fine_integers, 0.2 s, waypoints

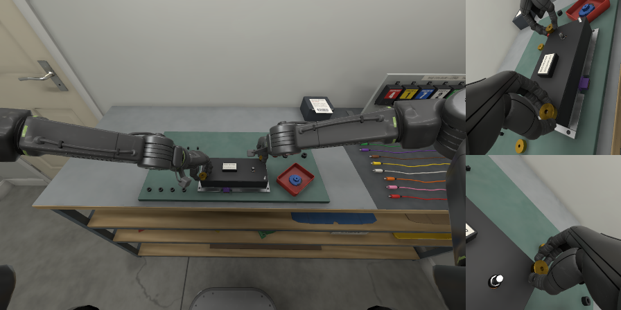R 531 -101 89, 0 0 -100, 100 9 0, 18, tips 15 24 104, 20 53 105, 4 55 105, -8 35 47, -18 35 43. L 456 99 89, -1 2 -100, -76 65 2, 18, tips 12 -25 104, 21 -56 105, 5 -56 105, -8 -35 47, -18 -35 43. Base. Head 0 49. Camera 134 1 558, 66 0 -75, 0 -100 0
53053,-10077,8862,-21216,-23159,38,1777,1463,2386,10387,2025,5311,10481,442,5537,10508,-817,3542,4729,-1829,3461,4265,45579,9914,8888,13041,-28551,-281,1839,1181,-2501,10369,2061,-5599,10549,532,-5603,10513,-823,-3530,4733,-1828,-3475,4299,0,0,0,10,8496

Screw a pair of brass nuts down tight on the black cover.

52989,-10129,8893,-25534,-18387,-38,309,1431,3560,10094,1912,4751,10302,437,4700,10169,-818,3631,4642,-1825,3548,4276,45647,9969,8932,6834,-30705,-100,367,1250,-3811,10005,1916,-4764,10335,523,-4788,10226,-835,-3460,4779,-1800,-3478,4293,1,-3,-3,-3,8496
